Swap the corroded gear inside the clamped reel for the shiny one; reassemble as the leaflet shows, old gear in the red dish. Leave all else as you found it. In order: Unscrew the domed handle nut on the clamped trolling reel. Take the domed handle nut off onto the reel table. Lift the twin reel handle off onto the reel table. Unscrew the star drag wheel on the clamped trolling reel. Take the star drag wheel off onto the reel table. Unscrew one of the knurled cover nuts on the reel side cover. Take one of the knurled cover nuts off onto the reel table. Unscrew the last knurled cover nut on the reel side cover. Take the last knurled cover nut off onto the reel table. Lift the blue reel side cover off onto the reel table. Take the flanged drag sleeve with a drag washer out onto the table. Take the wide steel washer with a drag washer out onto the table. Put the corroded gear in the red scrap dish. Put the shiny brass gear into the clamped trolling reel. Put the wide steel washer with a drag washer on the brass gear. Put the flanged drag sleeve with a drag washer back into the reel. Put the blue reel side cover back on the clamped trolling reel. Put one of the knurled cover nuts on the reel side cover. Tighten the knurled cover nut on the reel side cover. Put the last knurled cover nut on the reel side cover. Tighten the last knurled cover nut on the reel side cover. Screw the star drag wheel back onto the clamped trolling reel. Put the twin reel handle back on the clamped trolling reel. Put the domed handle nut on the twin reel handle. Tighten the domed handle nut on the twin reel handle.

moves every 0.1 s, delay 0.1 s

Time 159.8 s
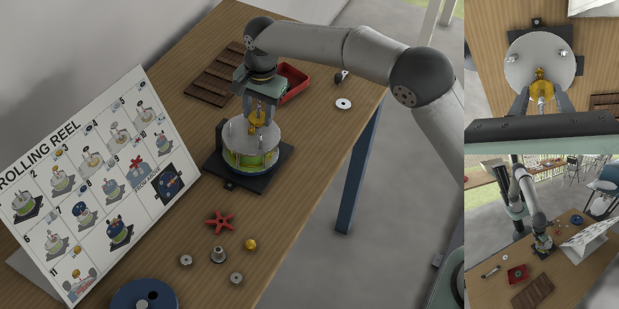C547 R510736496500600500414500551043e569652434

hold
R500501500500500500510
R500501500500500500509
hold
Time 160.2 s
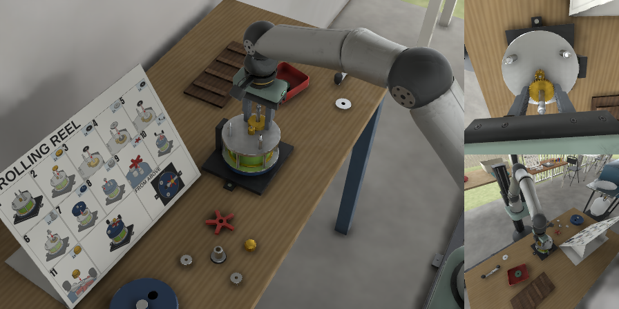C547 R510738496500600500414500551045e569652434

hold
hold
hold
R500493500
R500485500
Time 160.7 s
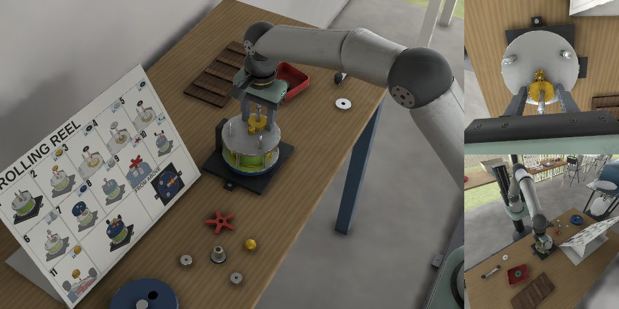C547 R510739496500600500414500551052e569652434

R500474500
R500466500
R500462500
R500464501
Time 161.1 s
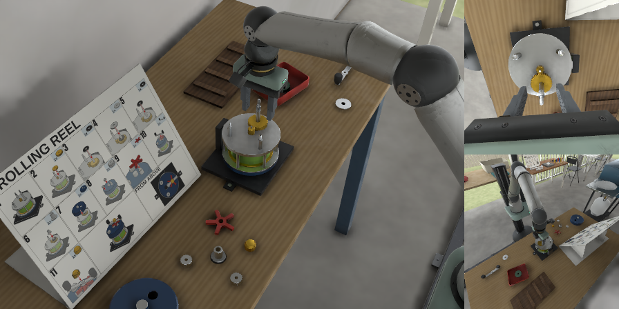C547 R510728496500600500414500551052e571650433

R502471502
R506480504
R515491511
R525501519
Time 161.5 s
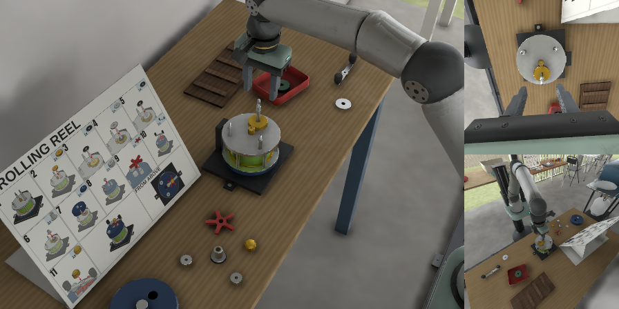C547 R511715497500600500414500551052e574648432

R536514526
R543525531
R545533533
R545538533
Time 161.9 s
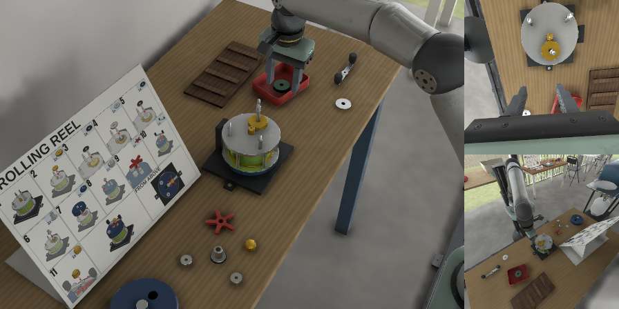C547 R526720508500600500414500551052e579646436

R546540533
R546539533
R545539533
R544539532
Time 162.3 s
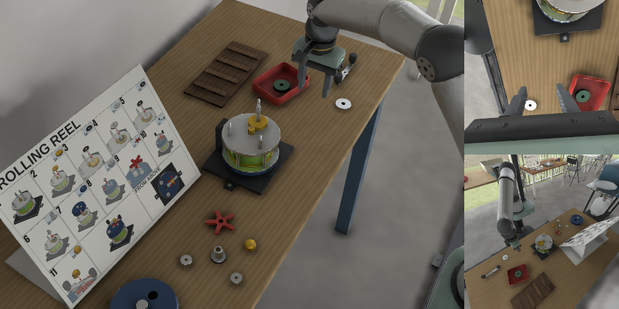C547 R546737523500600500414500551052e582649446

R541537529
R534533525
R523525517
R514515510
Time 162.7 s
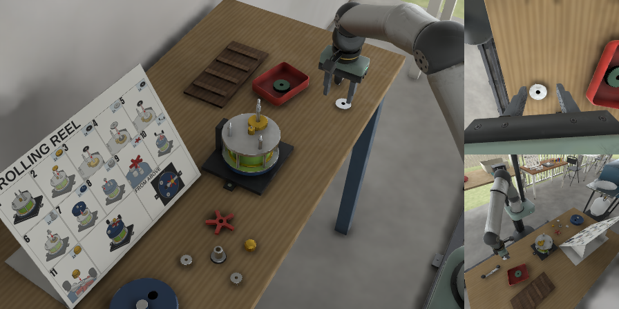C547 R564754536500600500414500551052e586656458

R507506505
hold
hold
hold
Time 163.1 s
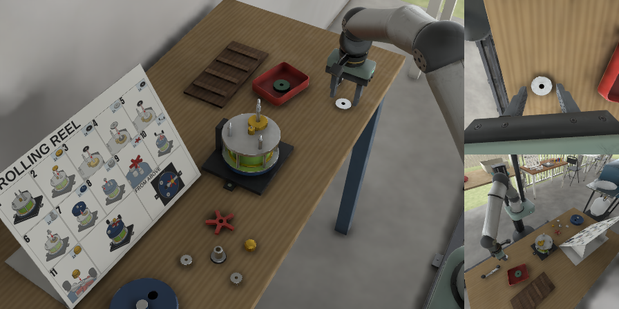C547 R568758539500600500414500551052e587658461

R500505499
R500509499
R500509500
R500507501
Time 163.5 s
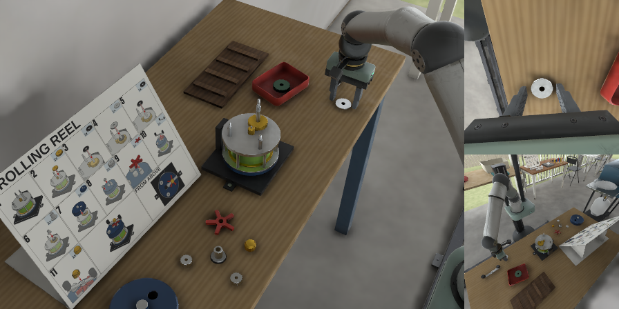C547 R568761539500600500414500551052e586659461

R500504500
hold
hold
R500500500500500500460
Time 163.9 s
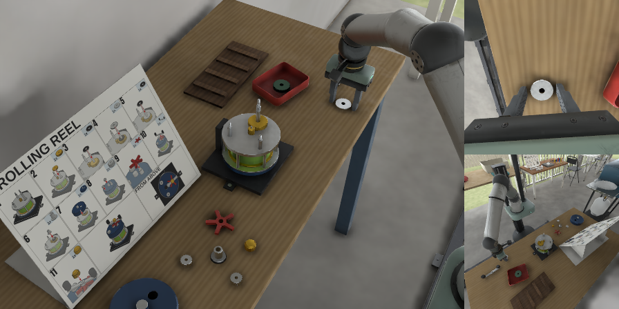C547 R568762539500600500414500551052e586659462

R500500500500500500460
R500500500500500500460
R500500500500500500490
R500500500500500500490
R500500500500500500490
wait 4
R500495500
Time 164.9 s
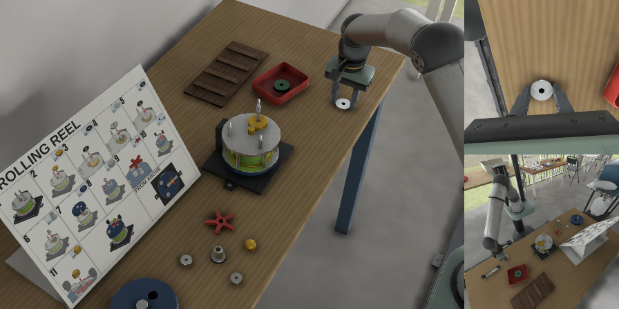C547 R568762539500600500414500551040e586659462

R500489500
R500483500
R500480500
R500483500
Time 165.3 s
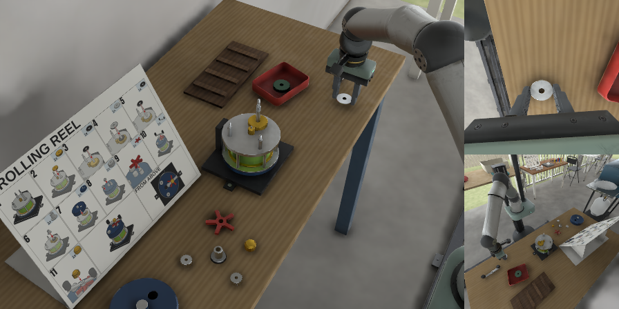C547 R568756539500600500414500551040e587658460

R499489500
hold
R500499500
hold
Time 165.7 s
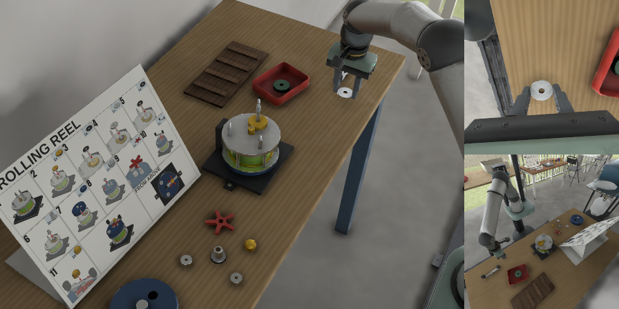C547 R568752539500600500414500551040e587656459

hold
R493493495
R484483488
R471471479
R460462471
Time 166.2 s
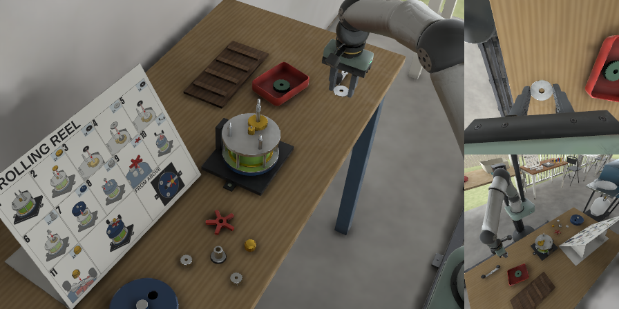C547 R563747535500600500414500551040e587654456

R453458466
R452458465
R451459465
R451462464
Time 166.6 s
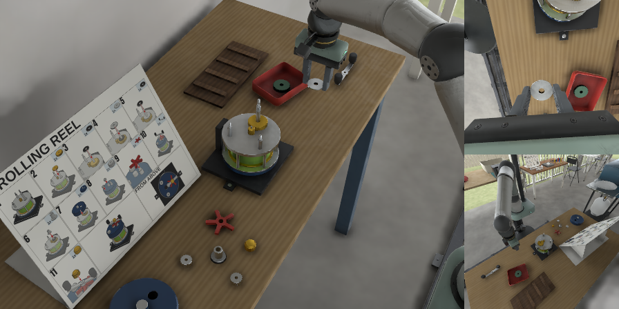C547 R542729520500600500414500551040e583648444

R451471465
R452482465
R455492468
R461498472
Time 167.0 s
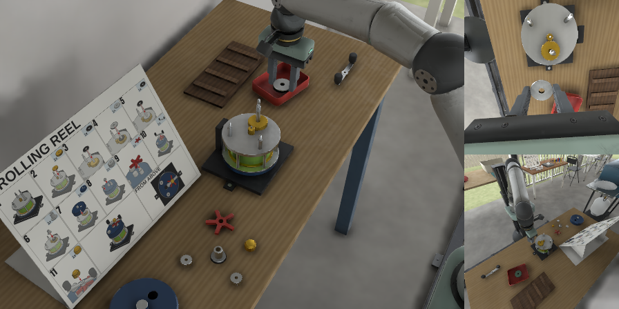C547 R520717504500600500414500551040e578646435

R472500480
R483500488
R493500495
hold
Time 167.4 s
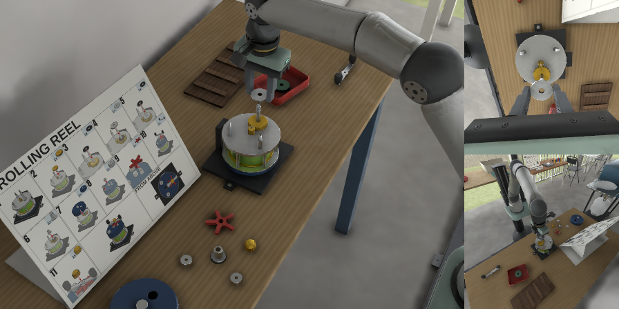C547 R510717496500600500414500551040e573648432

R500500500
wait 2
R500504500
R500509500
R500512500
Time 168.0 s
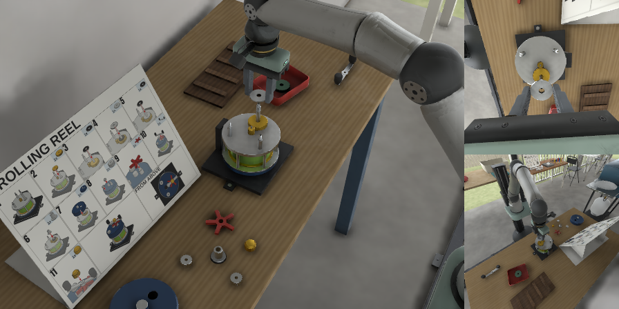C547 R509718496500600500414500551040e573649432

R501512500
R500510500
R500507500
R500504500
